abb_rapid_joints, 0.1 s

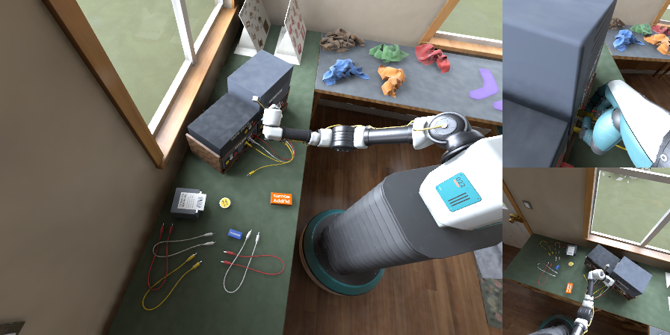R joints 39 29 51 -22 -93 129, 470 -631 144, 28 -33 -90, -77 -64 0, 0, tips 15 37 105, 18 58 108, 7 45 63, -10 43 56, -22 42 51. Torso joints 366. Base. Camera 731 124 1054, -13 -46 -88, -98 20 3
MoveAbsJ [39.0,29.0,51.3,-21.6,-93.4,128.6], vmax, fine, tool0;
g_MoveTo 0.0;
Set_thumb [15.4,37.2,105.4];
Set_index [18.3,57.8,108.3];
Set_middle [6.6,45.4,63.1];
Set_ring [-10.0,42.5,56.1];
Set_little [-21.8,42.0,50.7];
Set_torso [366.3];
Set_base [0.0,0.0,0.0];

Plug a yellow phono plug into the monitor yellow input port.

MoveAbsJ [36.6,29.7,55.3,-20.4,-94.4,127.4], vmax, fine, tool0;
Set_thumb [21.8,61.6,87.3];
Set_index [25.4,31.4,86.1];
Set_middle [6.7,45.4,63.0];
Set_ring [-10.1,42.6,55.9];
Set_little [-21.4,42.0,51.6];
Set_base [0.1,-0.2,0.0];
